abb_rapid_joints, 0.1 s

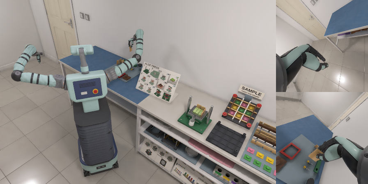R joints 79 94 -21 57 154 -131 16, 486 -531 347, -6 9 -99, 87 50 -1, 3, tips 13 33 105, 21 48 105, 5 48 105. L joints 100 116 -58 112 131 -89 48, 455 399 313, 0 0 -100, -100 9 0, 1, tips 13 -29 104, 13 -49 105, 6 -37 62. Torso joints 160. Base. Camera -1412 34 1240, 75 -26 -61, -31 -95 3
T_ROB_R: MoveAbsJ [78.7,93.5,-20.7,56.7,154.0,-131.3,16.3], vmax, fine, tool0;
T_ROB_R: g_MoveTo 2.9;
T_ROB_R: Set_thumb [12.6,32.6,104.6];
T_ROB_R: Set_index [20.9,47.7,105.4];
T_ROB_R: Set_middle [5.1,48.4,104.9];
T_ROB_L: MoveAbsJ [99.8,115.6,-58.1,112.1,131.3,-89.0,47.6], vmax, fine, tool0;
T_ROB_L: g_MoveTo 1.1;
T_ROB_L: Set_thumb [12.7,-29.3,104.2];
T_ROB_L: Set_index [13.4,-49.2,105.1];
T_ROB_L: Set_middle [5.5,-36.8,62.2];
Set_torso [159.7];
Set_base [0.0,0.0,0.0];

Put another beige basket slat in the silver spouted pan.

T_ROB_R: MoveAbsJ [78.5,93.7,-20.6,56.9,154.1,-131.2,16.3], vmax, fine, tool0;
T_ROB_R: g_MoveTo 0.0;
T_ROB_R: Set_thumb [15.6,48.6,97.6];
T_ROB_R: Set_index [17.9,38.7,101.4];
T_ROB_R: Set_middle [4.5,41.1,101.6];
T_ROB_L: MoveAbsJ [99.8,115.8,-58.0,112.2,131.4,-89.0,47.6], vmax, fine, tool0;
T_ROB_L: g_MoveTo 1.0;
T_ROB_L: Set_thumb [12.8,-29.3,104.2];
T_ROB_L: Set_index [13.0,-48.8,105.2];
T_ROB_L: Set_middle [5.5,-36.8,62.3];
Set_base [-55.0,-19.7,-1.3];
